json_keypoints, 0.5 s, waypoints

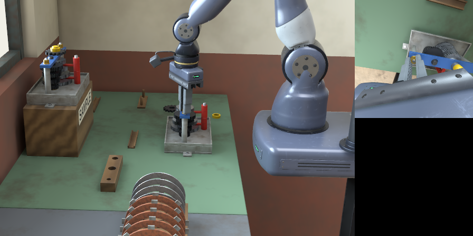R 364 -37 130, 0 -1 -100, 47 -88 1, 12. Camera 368 1437 669, 1 -93 -36, -100 -2 2
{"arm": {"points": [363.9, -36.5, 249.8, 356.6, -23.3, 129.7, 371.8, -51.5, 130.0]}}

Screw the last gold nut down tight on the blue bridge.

{"arm": {"points": [363.7, -36.8, 248.5, 370.5, -27.9, 128.5, 358.3, -46.6, 128.5]}}
